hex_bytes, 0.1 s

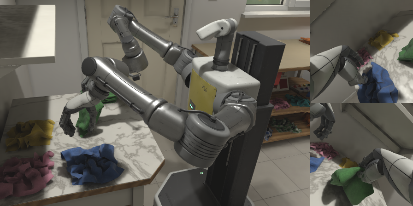R -230 509 955, -45 88 -14, -84 -47 -27, 0, tips 18 48 131, 25 63 135, 7 64 134, -11 60 131. L -216 513 732, 0 100 0, 99 0 14, 39, tips 14 -23 134, 25 -78 135, 7 -78 135, -12 -79 132. Base. Camera 1457, 2 49 87, 100 -5 0

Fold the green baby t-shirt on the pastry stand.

7E38327A87E38067F4FFF800800800800800800800800800800800800800800800800800800A08800800800800800800800800800800800800800800800
